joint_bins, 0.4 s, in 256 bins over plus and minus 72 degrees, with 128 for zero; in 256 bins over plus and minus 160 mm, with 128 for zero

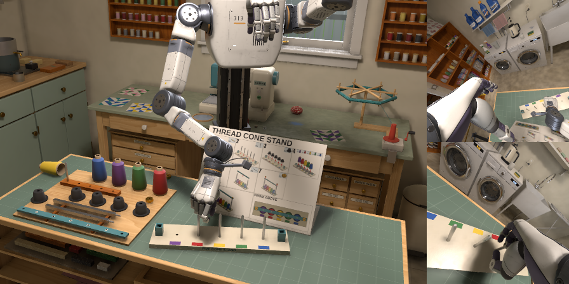R joints 27 18 -38 70 -6 -65 67, 617 -227 75, 2 -3 -100, 86 -50 3, 9, tips 17 30 107, 18 64 108, 6 43 74, -10 39 66, -22 39 60. L joints 111 2 -77 78 71 -98 73, 554 -94 636, 0 0 -100, -100 0 0, 96, tips 15 12 123, 21 -106 124, 4 -106 125, -13 -107 122, -28 -104 102. Torso joints 926. Base. Camera 1739 -423 840, -90 16 -40, 17 99 2

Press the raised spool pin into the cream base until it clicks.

128 130 129 135 129 122 126 24 128 128 128 128 128 128 128 128 128 128 128 128 128 128 128 128 129 128 129 128 128 129 255 128 128 128 128 128 128 128 128 128 128 128 128 128 128 128 128 128 128 128
